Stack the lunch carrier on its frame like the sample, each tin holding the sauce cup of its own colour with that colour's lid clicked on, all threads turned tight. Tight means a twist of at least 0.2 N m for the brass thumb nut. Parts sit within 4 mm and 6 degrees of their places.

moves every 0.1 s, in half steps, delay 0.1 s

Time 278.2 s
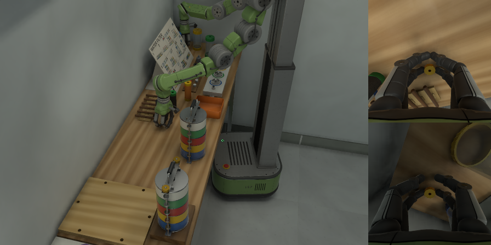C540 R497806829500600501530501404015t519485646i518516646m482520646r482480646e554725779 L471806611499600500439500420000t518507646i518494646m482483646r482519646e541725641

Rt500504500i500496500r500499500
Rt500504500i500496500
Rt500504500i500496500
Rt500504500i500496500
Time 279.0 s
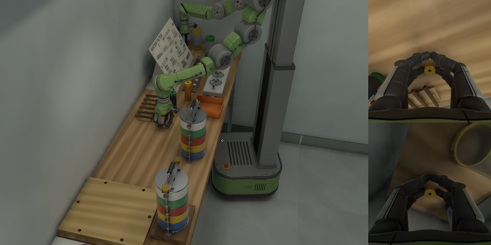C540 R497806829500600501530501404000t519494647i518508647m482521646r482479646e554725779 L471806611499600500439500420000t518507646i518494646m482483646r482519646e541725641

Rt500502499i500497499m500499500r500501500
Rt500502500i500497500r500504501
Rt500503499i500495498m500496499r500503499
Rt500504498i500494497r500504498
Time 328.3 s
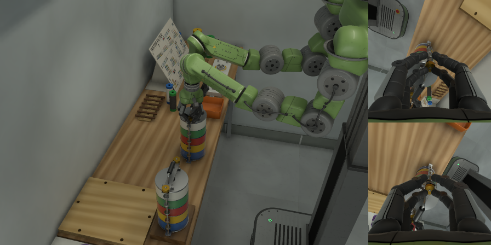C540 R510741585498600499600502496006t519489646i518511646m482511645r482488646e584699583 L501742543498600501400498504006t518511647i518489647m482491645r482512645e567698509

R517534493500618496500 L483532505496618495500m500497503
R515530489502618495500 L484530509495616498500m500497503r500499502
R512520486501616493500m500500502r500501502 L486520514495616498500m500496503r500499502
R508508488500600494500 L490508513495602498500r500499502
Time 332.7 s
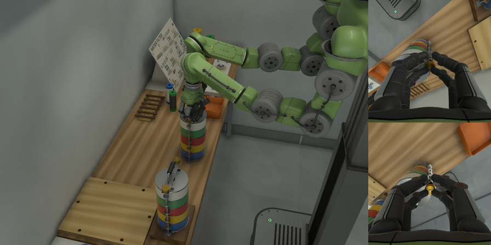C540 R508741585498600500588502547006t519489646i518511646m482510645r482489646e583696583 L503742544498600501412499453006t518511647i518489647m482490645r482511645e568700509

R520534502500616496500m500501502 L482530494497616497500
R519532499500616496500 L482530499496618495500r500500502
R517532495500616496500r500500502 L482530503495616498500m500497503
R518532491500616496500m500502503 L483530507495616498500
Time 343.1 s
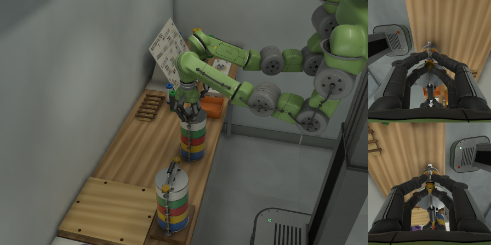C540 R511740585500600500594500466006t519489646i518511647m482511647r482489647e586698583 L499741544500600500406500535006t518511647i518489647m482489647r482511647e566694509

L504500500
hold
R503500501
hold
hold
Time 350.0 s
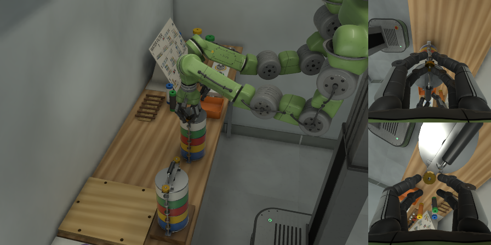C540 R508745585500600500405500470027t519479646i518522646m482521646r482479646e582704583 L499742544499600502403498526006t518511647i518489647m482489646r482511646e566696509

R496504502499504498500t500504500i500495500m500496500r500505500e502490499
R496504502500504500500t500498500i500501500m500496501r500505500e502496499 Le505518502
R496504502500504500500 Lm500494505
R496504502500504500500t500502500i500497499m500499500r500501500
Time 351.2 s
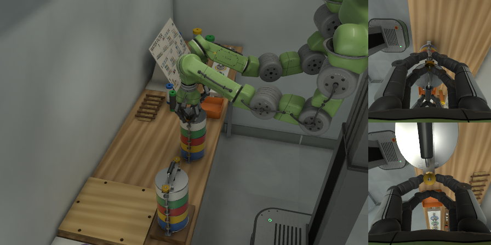C540 R512745584500600500411500546018t518484646i518517646m482506642r482496642e584707583 L499742544499600502403498526006t518511647i518489647m482489647r482510647e566697509

R502502499500548500500t501521491i500469485m500483491r500516491 Lm500493504
R498502501500518500500t501520491i500470485m500484491
Rt501519491i500471486m500485492r500515492 Lm500492504
Rt501519492i500472487m500486493r500514493
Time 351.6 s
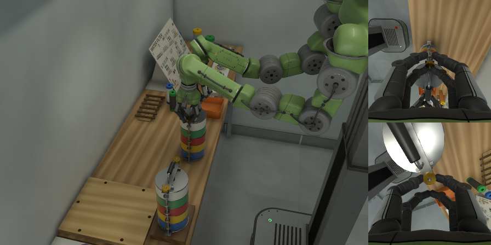C540 R513745584500600500424500564018t518483646i518517646m482506642r482495642e584709583 L499742544499600502404499526006t518511647i518489647m482489646r482510646e566697509

Rt500514494i500479491m500489495r500510495
Rt500505499i500492498m500496499r500504499 Lr500509503
R497502503500502500500t500499500i500501500m500501500r500499500
R497502503499504498500i500501500 Lm500492505
R496502502499498498500t500499499i500502499m500501499r500499499
R491502504500464500500t500498500i500502500m500502500r500498500
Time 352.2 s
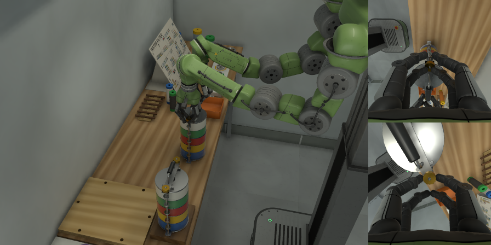C540 R513745584500600500424500565023t518481647i518520647m482508643r482493643e584708583 L499742544499600502403498526006t518511647i518489647m482489646r482511646e566697509

R486504508500428500500t500495500i500505500m500508501r500492501
R483502507500412500500t501495500m500511503r500487503 Lr500509504
R483502505500410500500t501497500i500503500m500511503r500487503
R481502501500410500500m500508502r500491502 Lm500491505
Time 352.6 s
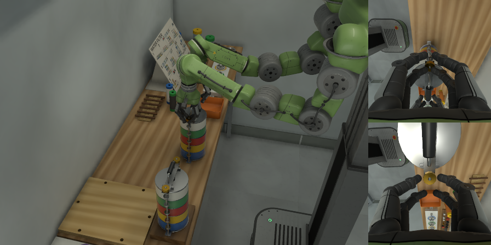C540 R510745585500600500401500510032t518476647i518524647m482518645r482482645e583705583 L499742544499600502404498526006t518511647i518489647m482489646r482511646e566697509

R481504501499414498500m500505501r500495501
R487502501499446498500r500497501
Rm500502501r500498501
Lr500510504
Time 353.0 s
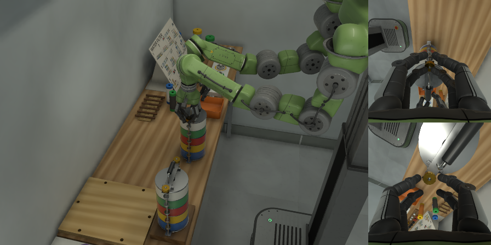C540 R508745585501600500405501469032t519476647i518524647m482523646r482477646e581703583 L499742544499600502404498526006t518511647i518489647m482489646r482510646e566697509

Rm500501500
R496504502t500503500i500497500m500497500r500503500 Lm500491506
Rt500505500i500494500m500494500r500505500
R496502502500502500500t500505500r500505500
R496502502500504500500t500505500i500494500m500494500r500505500 Lr500510504
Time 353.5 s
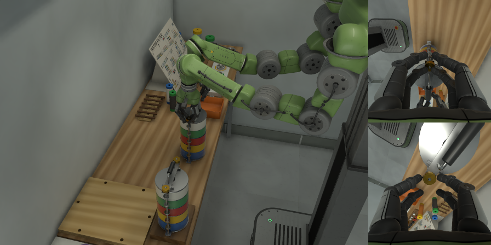C540 R508745585501600500405501470025t519480647i518521647m482520647r482480647e581703583 L499742544499600502404498526006t518511647i518489647m482490647r482511647e566697509

R496504502500504500500t500505500i500499500m500495500r500505500 Lm500490505
R496504502500504500500t500504499i500493498m500494498r500506498 Lm500489505
R497504503500504500500t500512495i500480492m500483493r500516493
R497504503500506500500t500519491i500469485m500474486r500525487
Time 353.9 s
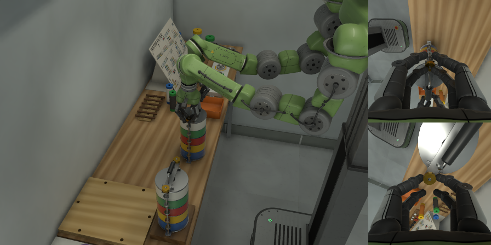C540 R509745585500600500404500473021t519482647i518519647m482513646r482487645e582703583 L499742544499600502404498526006t518511647i518489647m482490647r482511647e566697509

R497502503500512500500t500520490i500469484r500522488 Lm500489505
R501502502500538500500t500521491i500468485m500482491r500518491
R505502502500568500500t500520491i500469485m500483491 Lm500489505
R509502501500582500500i500470486r500517492
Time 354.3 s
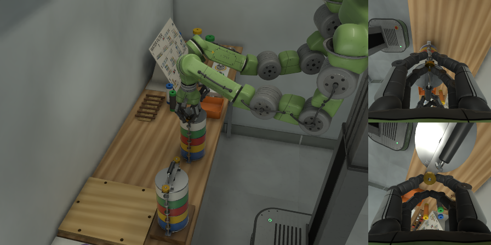C540 R509745585500600500400500493018t518484646i518517646m482505642r482494642e583705583 L499742544499600502404498526006t518511647i518489647m482489647r482511647e566697509

R509502501498584501500t500519492i500471487m500484492r500516492
R508502499498584501500i500472487m500485492r500515492 Lr500511503
R506502498500578500500t501518493i500473488m500486493r500514493 Lm500489505
R501502497501548497500t501517493i500475489m500487494r500512494 Lm500488505
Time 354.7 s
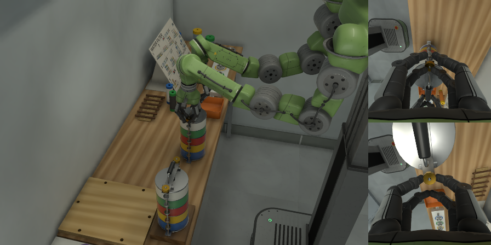C540 R512745584499600500415499553018t517483646i518517647m482505643r482494643e584709583 L499742544499600502404498526006t518511647i518489647m482489646r482511646e566697509

R498502501499518498500t501516493i500476489m500488494r500511494
Ri499477490m500489494r500510495
Rt501515494i499478491m500490495r500509496 Lr500511504
Rt501511496i499484494m500493497r500507497
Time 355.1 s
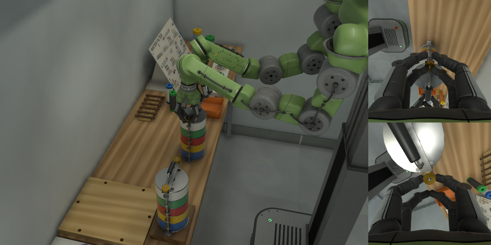C540 R513745584500600500424500564018t517483647i518517647m482505643r482494643e584710583 L499742544499600502404499526006t518511647i518489647m482489646r482511646e566697509

Rt500504499i500494498m500498499r500503499
R496502502500502500500t500499500i500501500m500501500r500500499
R496504502500504500500t500499500i500501500m500501500r500499500 Lm500487506
R496504502500498500500t500499500i500501500m500501500r500498500
R491502504500464500500t500498500i500502500m500502500r500498500
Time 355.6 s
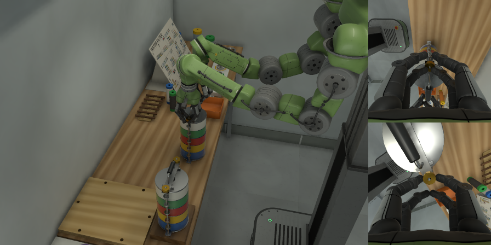C540 R513745584499600500424500565023t517481647i518520647m482507644r482492643e584710583 L499742544499600502404498526006t518511647i518489647m482489646r482511646e566697509

R486502508500428500500t501495500i500505500m500508501r500492501 Lr500511505
R483502507500412500500t501494499i500505499m500513502r500488502
R482502503500410500500t501497499i500503499m500512502r500488502
R483502501500408500500i500501500m500509502r500491502 Lm500487506
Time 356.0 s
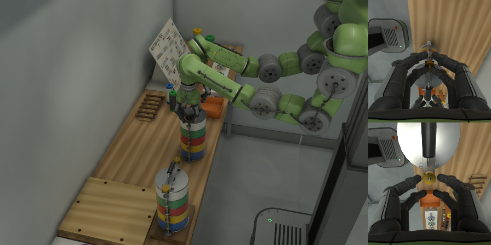C540 R510745585499600500401499510033t518475646i518524646m482518645r482482645e583707583 L499742544499600502403498526006t518511647i518489647m482489646r482510647e566697509

R483504501500414500500 Lr500512504
R489504500500448500500r500497501
Rm500502500 Lr500513504
R496502502
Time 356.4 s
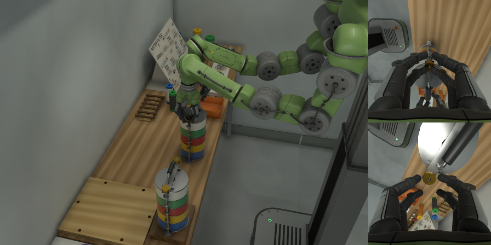C540 R508745585499600500405499469033t518476646i518524647m482523646r482477646e582705583 L499742544499600502404498526006t518511647i518489647m482489646r482510647e566697509

hold
Rt500502500i500497500m500497500r500502500
R496502502t500507500i500495499m500492500r500508500
R496500502499502498500t500510500i500495499m500496500r500504500
Rt500504500i500495500m500495500r500504500
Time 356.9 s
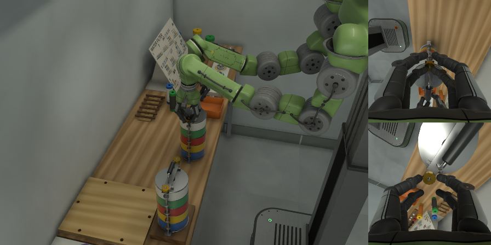C540 R508745585500600500405500470023t518481646i518520646m482519646r482481646e582705583 L499742544499600502404498526006t518511647i518489647m482489646r482511646e566697509

R496502502500504500500t500498500m500496500r500504500
R496502502t500502500i500499500m500499500r500501500 Lm500486507r500513505
R498502501500504500500t500511496i500489495m500489495r500511495
R498502501500506500500t500520492i500477489m500478489r500522489
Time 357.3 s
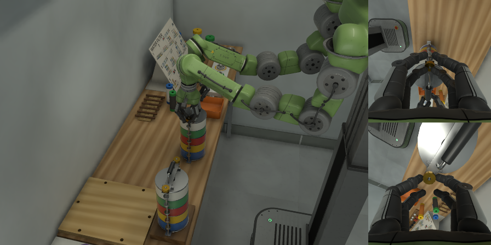C540 R509745585499600500404499473020t518482647i518519646m482514645r482486645e582705583 L499742544499600502404498526006t518511647i518489647m482490647r482511647e566697509

R497502503500514500500t500523489i500469484m500473485r500527485 Lm500485506
R501502502499540498500m500482490r500518490 Lr500513504
R505502502499568498500t500522490i500469485m500482491r500518491e504504500
R507502501499580498500e511498500 Le505518502
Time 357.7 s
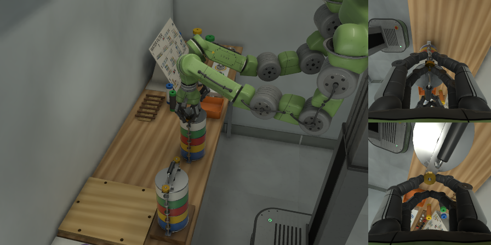C540 R510745585500600500400500502018t517484646i518517646m482505641r482495641e582706583 L499742544499600502404498526006t518511647i518489647m482490647r482511647e566697509

R509502501499582498500
R508502499500584500500 Lm500484506
R507502497500580500500 Lm500484505r500514503
R502502499499550498500
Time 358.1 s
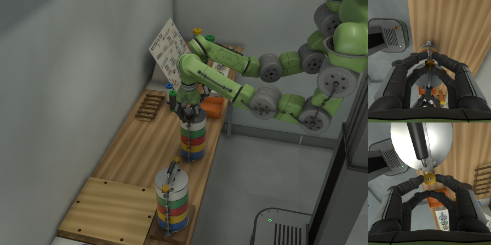C540 R512745584500600500419500558018t517484646i518517646m482505642r482495642e584708583 L499742544499600502404498526006t518511647i518489647m482490647r482511647e566697509

R498502501t502522490i499471486r500517491 Lm500483505r500513503
Lm500483506
Ri499471486m500483491
Rt501517493i499478491m500487494r500513494
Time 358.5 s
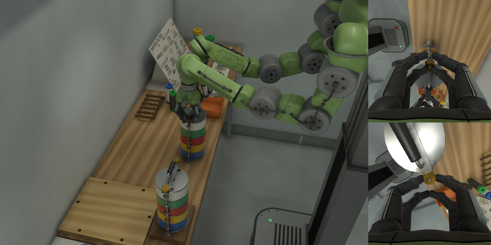C540 R513745584500600499423501564018t517483646i518517646m482505642r482495642e584708583 L499742544499600502404498526006t518511647i518489647m482490646r482511646e566697509

R496502502500502500500t500506498i500492498m500496498r500505498 Lr500513505
R496502502500504500500t500499500i500501500m500500499r500499500 Lm500483507
Rt500499500m500501500
R496502502500498500500t500499500i500502500m500501500r500498500 Lm500482507
R491502504500464500500t500498500i500502500m500502500r500498500
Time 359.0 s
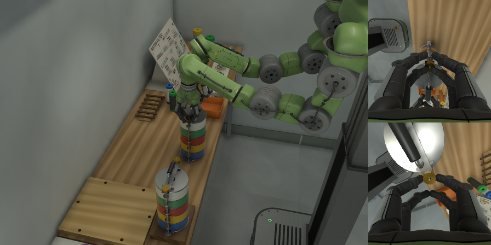C540 R513745584500600499424500565022t517481647i518519646m482507642r482493643e584708583 L499742544499600502404498526006t518511647i518489647m482489646r482511646e566697509

R485502506500428500500t500495500i500505500m500508501r500492501
R483502507499412498500t501495499m500512502r500489502
R484502504499410498500t501497500i500502500m500512503r500488503
R483502501500410500500m500509503r500491503
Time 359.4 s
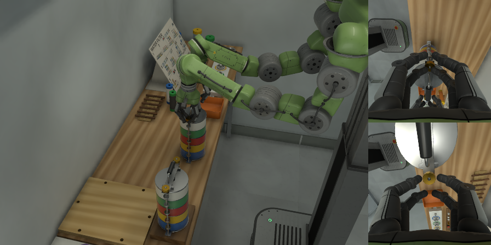C540 R510745585501600499402501518032t517476646i518524646m482516644r482484644e582705583 L499742544499600502404498526006t518511647i518489647m482489646r482511646e566697509

R485504500500414500500
R489502500500448500500m500503501r500497501
R494502500500482500500 Lm500481507
hold
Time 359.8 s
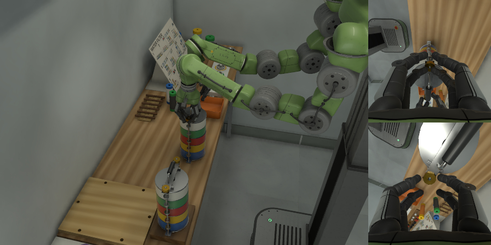C540 R508745585501600500405501469032t518476647i518524646m482523646r482477646e581703583 L499742544499600502404498526006t518511647i518489647m482489646r482511646e566697509

Rm500501500r500499500
hold
Lr500514505
R498502501
hold
R498502501
hold
Lm500480507
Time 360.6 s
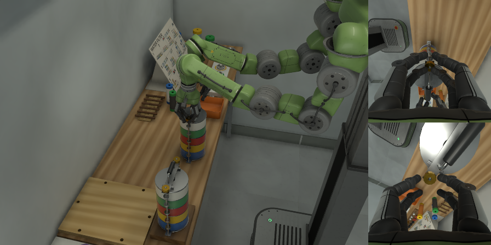C540 R509745585501600500405501469032t518476647i518524646m482524646r482476646e582703583 L499742544499600502403498526006t518511647i518489647m482489646r482511646e566697509

hold
Rt501505500i500495500m500495500r500505500
R496502500500502500500i500491500
R496502500500504500500t500505500i500496500m500495500r500505500
Rt500505500i500501500m500495500r500505500
R496502502500502500500t500501500m500495500r500505500 Lr500515506
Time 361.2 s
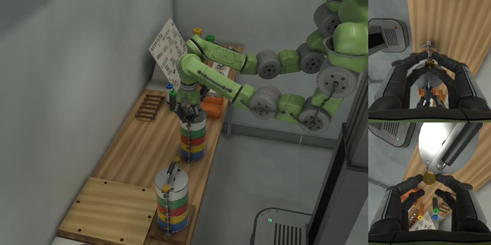C540 R508745585500600500404500471022t518481647i518519647m482518646r482482647e582703583 L499742544499600502404498526006t518511647i518489647m482489646r482511646e566697509

R496502502500504500500t500505498i500493498m500494498r500506498
R498504501500506500500t500514495i500480493m500484493r500516493 Lm500481507
R498502501500506500500t500521490i500470486m500475486r500525486 Lm500481507
R501502502500524500500t500523489i500469484m500477487r500523487 Lr500516505
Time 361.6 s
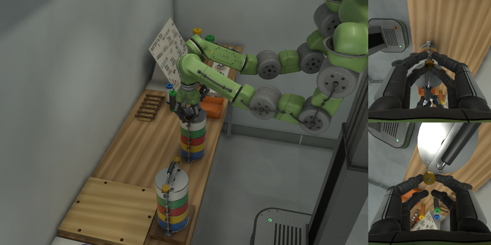C540 R509745585500600500403500474018t519483647i518517646m482506642r482494642e582703583 L499742544499600502403498526006t518511647i518489647m482489647r482510647e566697509

R505502502500556500500t500524489i500468484m500481490r500519490
R509502501500576500500
R509502501500584500500 Lr500516504
R508502499500584500500t501523489
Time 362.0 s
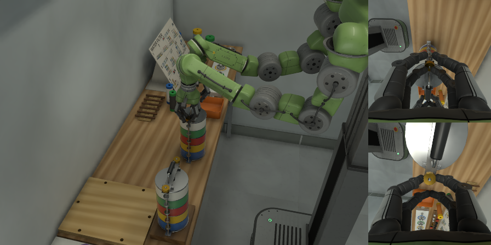C540 R511745585500600500403500524018t517483646i518517646m482505642r482495642e583707583 L499742544499600502403498526006t518511647i518489647m482489647r482510647e566697509

R507502497500584500500t501522490i500469485m500483491r500517491 Lm500480506r500516504
R505502496500566500500 Lr500516504
R500502496499532498500
Rt502520491i499471486m500485492r500515492
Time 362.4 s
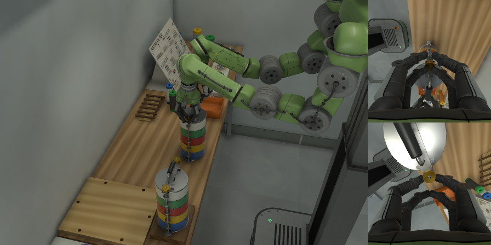C540 R513745585500600501423500564017t517484646i518517646m482505642r482495642e584709583 L499742544498600502403498526006t518511647i518489647m482490647r482512647e566697509

R491502495500502500500t502519492i499472487m500486493r500514493
Rt502518492i499473487m500487493r500513493 Lm500478506r500515504
Ri499474488m500488494r500513494
Rt502517493i498475489r500512494 Lr500514504
R494502496t501509497i499487495m500494497r500506497 Lm500477506
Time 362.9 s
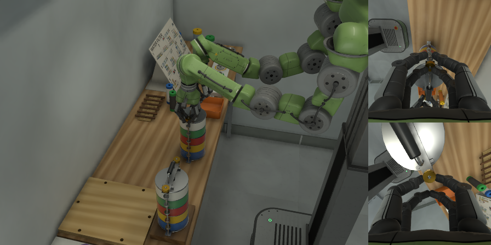C540 R513745585500600501424499565018t517483647i518517646m482505642r482494642e584709583 L499742544498600502403498526006t518511647i518489647m482490646r482512646e566697509

Rt500501500i500499500m500499500r500501500
Rt500499500i500501500m500501500r500499500
R494502496498502501500t500499500i500501500m500501500r500499500 Lm500477507
R491502499500480500500t501499499i500501499m500502499r500498499 Lr500514505
R486504504499440498500t500498499i500502499m500502499r500498499
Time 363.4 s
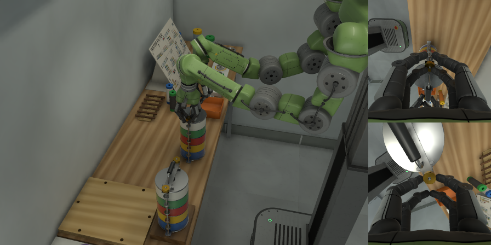C540 R512745584499600500421499561024t516480647i518520647m482508643r482492643e584709583 L499742544499600502403498526006t518511647i518489647m482489646r482511646e566697509

R483502505499412498500t501494499i500506500m500511502r500489502
R483502505500404500500i500506500m500513503r500487503 Lm500477507
R486502502500426500500t501498500i500502500m500512503r500489503
R492502501500464500500m500507502r500493502
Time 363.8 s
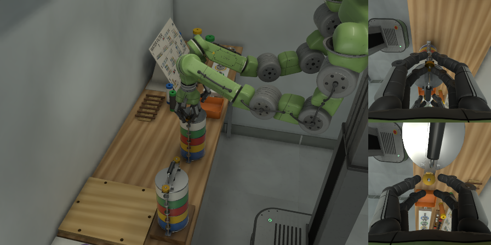C540 R509745585500600500400500503034t517475646i518525646m482519645r482481645e582706583 L499742544499600502403498526006t518511647i518489647m482489646r482511646e566697509

R496502500500490500500
R498502501t501501500m500502501r500497501
hold
hold
R499502503500502500500t500504500i500495500m500496500r500504500 Lr500515506
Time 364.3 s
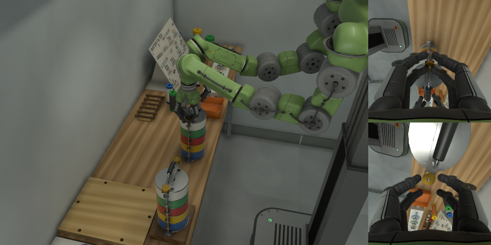C540 R509745585500600500400500498032t519476646i518524646m482523646r482476646e582706583 L499742544499600502403498526006t518511647i518489647m482489646r482511646e566697509

R499502503500504500500t500509500i500490500
Rt500504500i500494500m500496500r500505500 Lm500478508
R498502501500504500500t500499500i500496500m500496500r500504500 Lm500479507r500516505
R498502501i500501500m500496500r500504500
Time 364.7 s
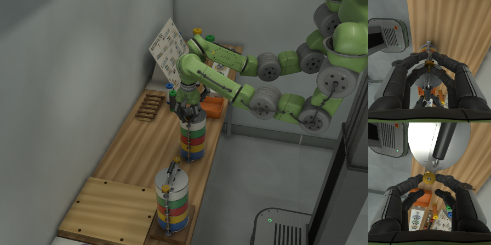C540 R510745585500600500400500501022t519480647i518519647m482518646r482481646e582706583 L499742544499600502403498526006t518511647i518489647m482489647r482510647e566697509

R498502501500504500500m500496500r500504500
R498502501499506498500t500509497i500488495m500490496r500510496
R500502500499510498500t500518493i500475489m500480490r500521490 Lr500517505
R502502499500528500500t500523490i500467483m500473485r500527485e506496500
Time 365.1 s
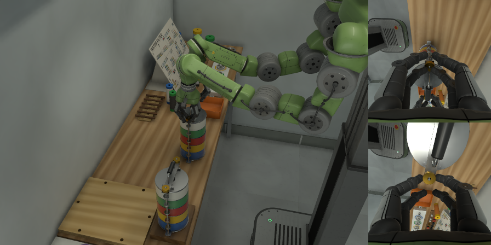C540 R510745585500600500400500506019t519482646i518517646m482507642r482493642e582706583 L499742544499600502403498526006t518511647i518489647m482489647r482510647e566697509

R504500500500548500500t500521491i500468484m500481490r500519490
R506500500500556500500t500522490i500468484r500518490e508498499
R506500498500558500500
R505500496500558500500 Lr500517504
